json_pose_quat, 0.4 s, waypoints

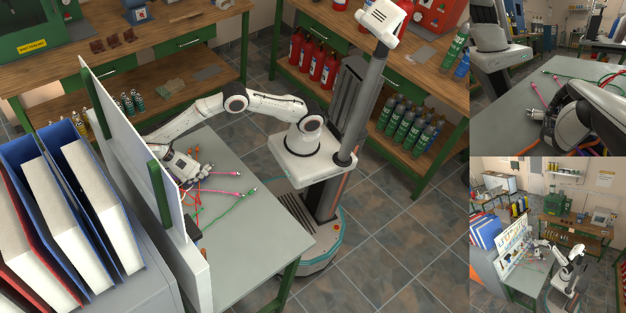R 523 -93 6, -50 -20 -84, -37 93 0, 0, tips 25 57 154, 27 77 154, 9 63 95, -14 59 84, -31 58 76. Base. Camera 831 953 1409, -26 -58 -77, -92 39 1
{"arm": {"position": [0.523, -0.093, 0.006], "rotation": [0.277, 0.180, -0.942, 0.051], "gripper": 0.000, "thumb": [0.025, 0.057, 0.154], "index": [0.027, 0.077, 0.154], "middle": [0.009, 0.063, 0.095], "ring": [-0.014, 0.059, 0.084], "little": [-0.031, 0.058, 0.076]}, "base": [0.000, 0.000, 0.000]}

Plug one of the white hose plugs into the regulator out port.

{"arm": {"position": [0.521, -0.094, 0.018], "rotation": [0.286, 0.175, -0.940, 0.057], "thumb": [0.026, 0.068, 0.149], "index": [0.028, 0.068, 0.150], "middle": [0.009, 0.063, 0.093], "ring": [-0.014, 0.060, 0.082], "little": [-0.031, 0.059, 0.074]}}
